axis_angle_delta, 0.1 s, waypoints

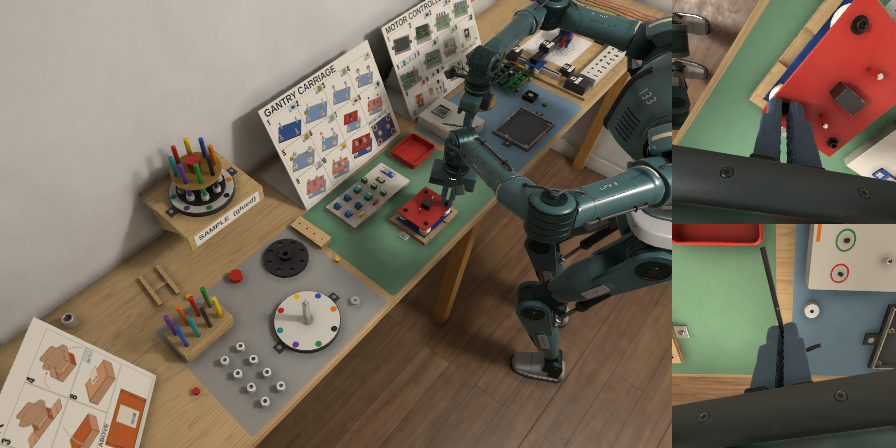R 483 -18 977, 0 0 -100, -18 -98 0, 3. L 482 215 911, 1 1 -100, 100 3 1, 7. Base. Camera 457 1159 1946, 21 -59 -78, -94 -33 0

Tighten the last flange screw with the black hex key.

right position: 0.0 0.0 0.0; gripper: 0.0
left position: 0.0 0.0 0.1; rotation: 0.01 0.01 -1.00 54.6; gripper: 0.0
base: 0.0 0.0 0.0
